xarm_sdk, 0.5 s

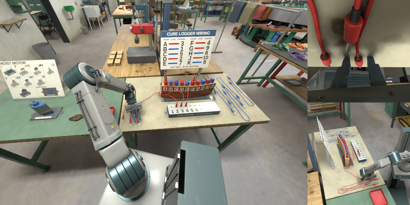R 154 -341 16, -42 56 -71, -80 -60 0, 28. Base. Head -77 47. Camera -59 72 680, 15 -66 -73, -97 -22 0
arm.set_servo_cartesian([154.2, -340.7, 16.4, 179.7, 44.6, -53.4])
arm.set_gripper_position(220)
base.move(0.0, 0.0, 0.0)
head.move(-77.0, 47.0)

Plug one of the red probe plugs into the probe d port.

arm.set_servo_cartesian([154.2, -340.7, 16.3, 179.7, 44.7, -52.9])
arm.set_gripper_position(3)
